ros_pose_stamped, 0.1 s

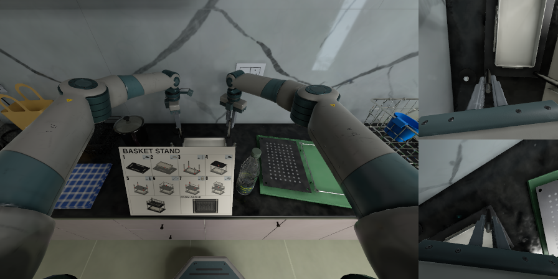R 787 -118 970, 0 0 -100, -61 -79 0, 17. L 787 172 971, 0 0 -100, -98 -19 0, 17. Base. Head 0 46. Camera 139 0 1526, 69 0 -72, 0 -100 0
right_pose: {position: {x: 0.7869, y: -0.1183, z: 0.9699}, orientation: {x: -0.946, y: 0.323, z: 0.000, w: 0.000}}
right_gripper: {position: 0.0173}
left_pose: {position: {x: 0.7874, y: 0.1720, z: 0.9712}, orientation: {x: -0.771, y: 0.636, z: 0.002, w: 0.001}}
left_gripper: {position: 0.0165}
base: {forward: 0.0000, left: 0.0000, turn_left: 0.000}
head: {pan: -0.001, tilt: 0.801}

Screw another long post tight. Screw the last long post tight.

right_pose: {position: {x: 0.7867, y: -0.1191, z: 0.9697}, orientation: {x: -0.803, y: 0.597, z: 0.000, w: 0.000}}
right_gripper: {position: 0.0000}
left_pose: {position: {x: 0.7879, y: 0.1720, z: 0.9712}, orientation: {x: -0.533, y: 0.846, z: -0.004, w: 0.000}}
left_gripper: {position: 0.0000}
head: {pan: -0.003, tilt: 0.801}
